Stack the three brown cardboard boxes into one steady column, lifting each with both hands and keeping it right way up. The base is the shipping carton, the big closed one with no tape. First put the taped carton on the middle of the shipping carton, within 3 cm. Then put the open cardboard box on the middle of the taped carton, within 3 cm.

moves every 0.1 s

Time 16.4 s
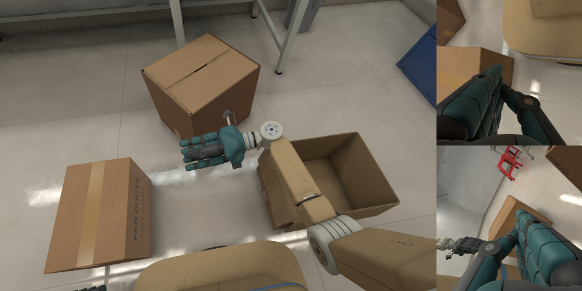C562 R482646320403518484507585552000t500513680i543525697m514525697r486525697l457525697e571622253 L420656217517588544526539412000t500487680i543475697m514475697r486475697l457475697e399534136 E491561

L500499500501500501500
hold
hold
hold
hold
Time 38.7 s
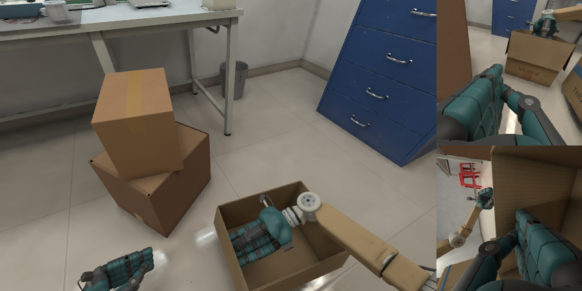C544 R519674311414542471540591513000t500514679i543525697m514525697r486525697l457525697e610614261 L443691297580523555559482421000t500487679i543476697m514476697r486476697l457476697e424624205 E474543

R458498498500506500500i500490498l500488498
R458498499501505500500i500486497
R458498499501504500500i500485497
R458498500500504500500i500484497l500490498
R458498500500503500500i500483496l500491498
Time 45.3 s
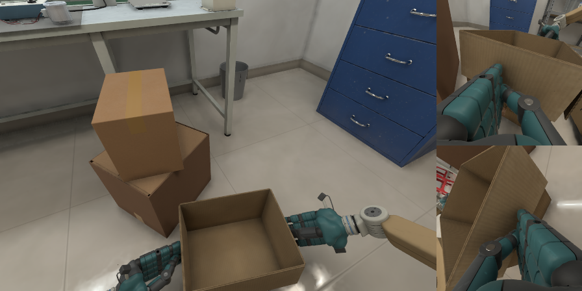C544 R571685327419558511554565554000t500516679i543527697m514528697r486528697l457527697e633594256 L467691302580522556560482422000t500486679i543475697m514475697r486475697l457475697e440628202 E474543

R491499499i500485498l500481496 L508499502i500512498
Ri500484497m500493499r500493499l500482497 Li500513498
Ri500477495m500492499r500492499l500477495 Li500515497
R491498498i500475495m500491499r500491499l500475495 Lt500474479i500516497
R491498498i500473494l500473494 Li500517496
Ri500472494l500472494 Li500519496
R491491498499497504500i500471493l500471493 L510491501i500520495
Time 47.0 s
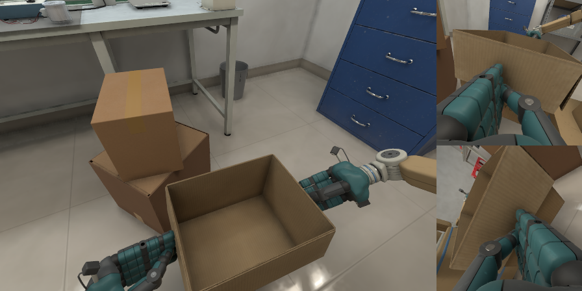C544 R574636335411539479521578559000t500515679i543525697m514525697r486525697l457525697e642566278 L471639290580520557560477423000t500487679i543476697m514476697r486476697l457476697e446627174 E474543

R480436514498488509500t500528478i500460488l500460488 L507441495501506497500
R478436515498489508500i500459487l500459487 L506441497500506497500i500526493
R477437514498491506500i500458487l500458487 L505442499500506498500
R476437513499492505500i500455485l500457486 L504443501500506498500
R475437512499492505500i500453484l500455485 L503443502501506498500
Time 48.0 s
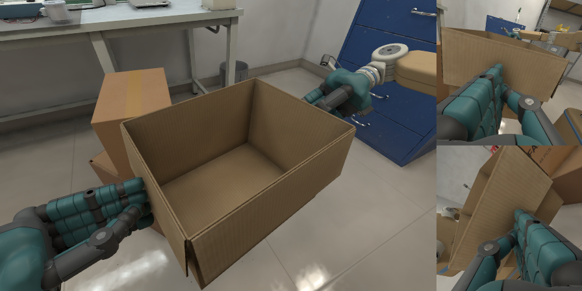C544 R560575356418541460509577563000t500513679i543522697m514522697r486522697l457522697e633539301 L467579289583511554555473421000t500487679i543476697m514476697r486476697l457476697e401611181 E474543

R472437506501498502500i500451481l500451481 L499442507
R472437504501498503500i500450481l500450481 L499442508500504501500
R473437502501499503500m500493499r500493499 L498441508500503501500
R474436499501501503500i500450481 L498440508499501502500
R476436494501503502500i500448479m500494499r500494499l500450481 L497439507499500504500t500473479
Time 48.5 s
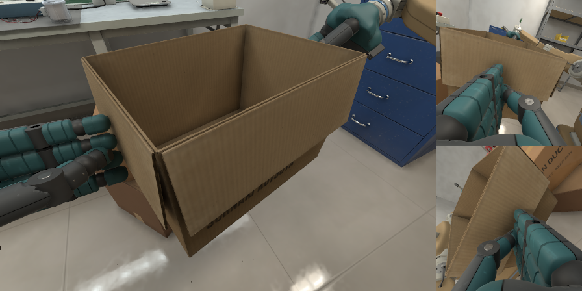C544 R552544362421550464515572567000t500512679i543522697m514522697r486522697l457522697e626535309 L462549293581511558558473423000t500487679i543476697m514476697r486476697l457476697e372576189 E474543

R474444493501504503500i500447479m500494499r500494499l500449481 L492446512499499505500i500527492
R468458498501506504500 L482460522499498505500
R461474506500507504500i500446478l500449480 L473476532499498505500
R456485513499506504500m500495499r500495499 L468487538499499505500
R454491517499504505500l500449480 L467492541499499505500
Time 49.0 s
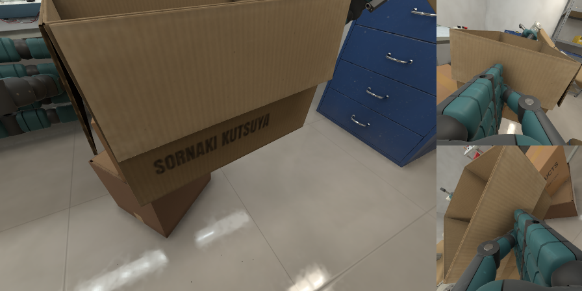C544 R540527368420556477528568568000t500512680i543521697m514521697r486521697l457521697e617535318 L447531308572517568570477432000t500487679i543476697m514476697r486476697l457476697e367560199 E474543

R454492519499504505500t500530477i500446478m500495499r500495499l500448480 L467494542499500505500i500528492
R455492519499504505500m500491499r500491499l500447478 L468494542500500504500
R455492520499504505500i500445477l500446478 L469495543500500504500
R454493521500504504500l500445477 L469496544500500504500
R454494521500505504500i500446478m500493499r500493499l500446478 L470496545500501504500i500529492
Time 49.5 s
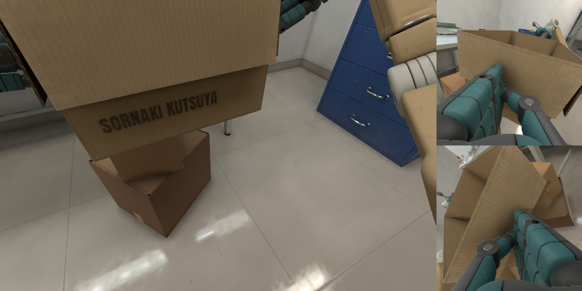C544 R523525380418556485534568565000t500511680i543520697m514520697r486520697l457520697e596541331 L427529328566521572575480437000t500487679i543476697m514476697r486476697l457476697e373569220 E474543

R454495521500505504500t500531477i500445477m500495499r500495499l500447478 L470496545500501503500
R455496522500504504500m500496499r500496499 L472496545500501503500
R454497522500504503500l500447479 L471498546500500504500
R454498521501505503500m500496499r500496499 L472500546501500504500t500473480
R455500520501505503500 L473502546501501503500i500530492
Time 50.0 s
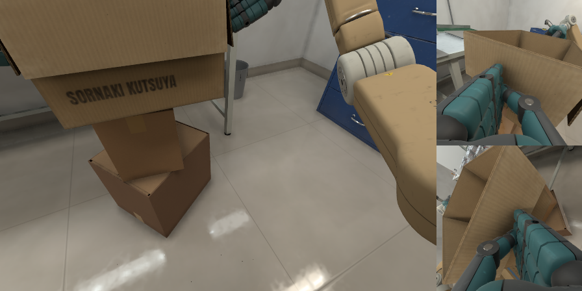C544 R504525395418557493541567562000t500511680i543520697m514520697r486520697l457520697e575539338 L405529352561524575579484441000t500487679i543476697m514476697r486476697l457476697e381564242 E474543

R457503520501505503500 L474503545501502503500
R461504517500504503500 L480504540500502503500
R467503511500503503500 L488504531500502503500
R475502505501502503500 L496503521i500531491l500508499
R481501500501502503500 L503503514501502502500
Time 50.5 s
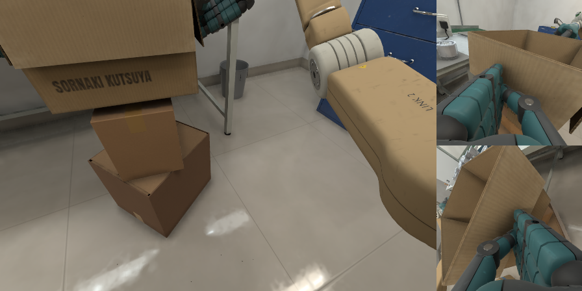C544 R490528406418558502548566558000t500511680i543520697m514520697r486520697l457520697e562536339 L388533372559525576581486442000t500486679i543475697m514475697r486475697l457475697e389549257 E474543

R486501497 L508502508
L511500504500503502500
hold
Li500532491
hold
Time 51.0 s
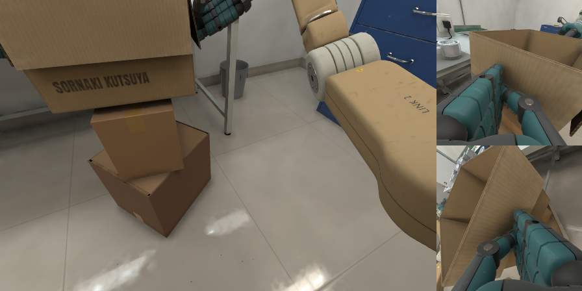C544 R488530407419558504549565557000t500511680i543520697m514520697r486520697l457520697e562538339 L386534375558526577582487444000t500486679i543475697m514475697r486475697l457476697e389548258 E474543

hold
R489501494 L512503499
R489507494 L512508499
R490509495 L512510500i500533491
R490506495 L513508501
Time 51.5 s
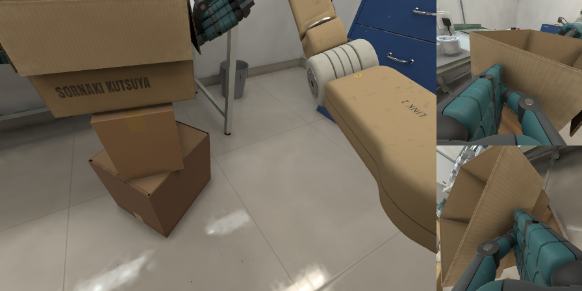C544 R488533407419558504550565557000t500511680i543520697m514520697r486520697l457520697e563541339 L386537374557526578582487444000t500486679i543475697m514475697r486475697l457475697e389551258 E474543

R490503494 L513505500t500473480
R490501494 L512503500l500508499
R490499494t500532478
L512500500i500534490
hold
hold
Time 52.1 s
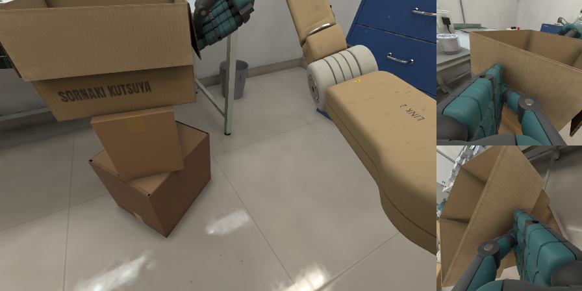C544 R488536407419558504549565558000t500511680i543520697m514520697r486520697l457520697e564543339 L386540375557526578582488444000t500486679i543475697m514475697r486475697l457475697e389553257 E474543

R503497498 L500500496
R517497498 L488500490
R530497489m500495499r500495499 L480499476i500534490
R536497475i500480495l500478494 L480496462i500518496
R533496463i500491498m500495499r500495499l500490498 L488497454i500510498
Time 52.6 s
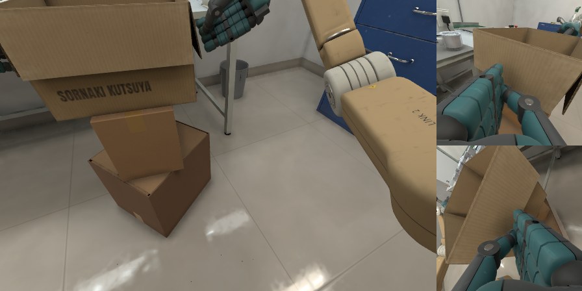C544 R498535403417556503547567558000t500512680i543520697m514520697r486520697l457520697e576547337 L379540366560527576580488441000t500487679i543476697m514476697r486476697l457476697e385552252 E474543

R528497458i500493499m500493499r500493499l500493499 L496498453i500508499
R523498455i500491498l500491498 L501499453i500510498l500510498
R520498454t500528478i500490498m500492499r500492499l500490498 L504499454
R518497453i500490499m500493499r500493499l500490499 L507499454
R517497453i500489498l500489498 L508498455i500509499l500509499
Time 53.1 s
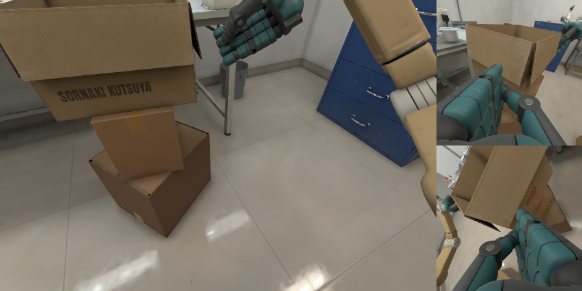C544 R510535379417556504547567558000t500515679i543526697m514526697r486526697l457526697e607548325 L380541342559527576580488441000t500486679i543476697m514476697r486476697l457476697e373563226 E474543

R514497458 L508498461t500474479
R512498467i500490499l500490499 L507499469
R508499481i500489498m500493499r500493499l500489498 L504500482500501499500i500507499l500507499
hold
R503499498i500490499l500490499
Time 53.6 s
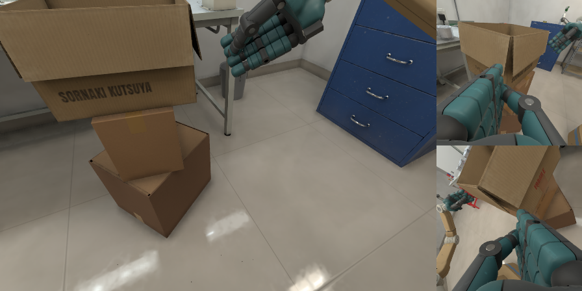C544 R514536366417556503547567558000t500515679i543526697m514526697r486526697l457526697e624534312 L383541329560527576580488441000t500487679i543476697m514476697r486476697l457476697e369562210 E474543

Rt500527478i500489498l500489498
Rm500493499r500493499
Ri500490499l500490499
R503499497i500488498m500494499r500494499l500488498 L500498498
R504499497 L500498497
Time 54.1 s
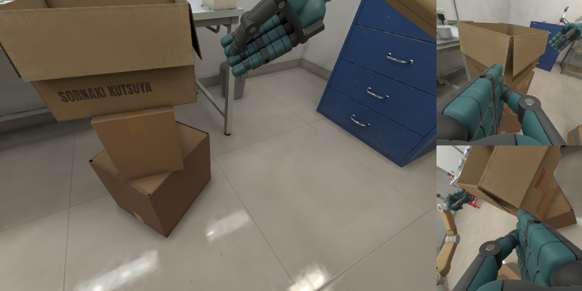C544 R514535366417555503547567558000t500516679i543527697m514527697r486527697l457527697e624533312 L383541329560526575580488441000t500487679i543476697m514476697r486476697l457476697e369562211 E474543

Rm500494499r500495499
Rm500492499r500492499
R502499497m500485498r500485498
hold
Rm500487498r500487498
